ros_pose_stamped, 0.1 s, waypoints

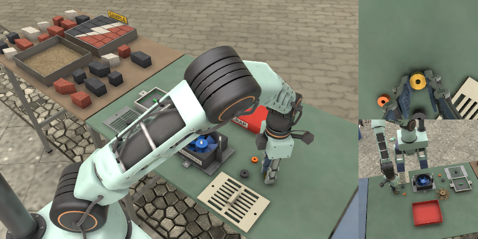R 506 -175 23, 0 0 -100, -68 -73 0, 25. Base. Camera -88 -404 812, 52 52 -68, 67 -74 -6
pose: {position: {x: 0.5058, y: -0.1747, z: 0.0225}, orientation: {x: -0.931, y: 0.364, z: 0.003, w: 0.001}}
gripper: {position: 0.0249}
base: {forward: 0.0000, left: 0.0000, turn_left: 0.000}

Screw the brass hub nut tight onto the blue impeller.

pose: {position: {x: 0.4999, y: -0.1532, z: 0.0725}, orientation: {x: -0.956, y: 0.294, z: 0.003, w: 0.001}}
gripper: {position: 0.0152}
base: {forward: 0.0003, left: 0.0007, turn_left: 0.000}
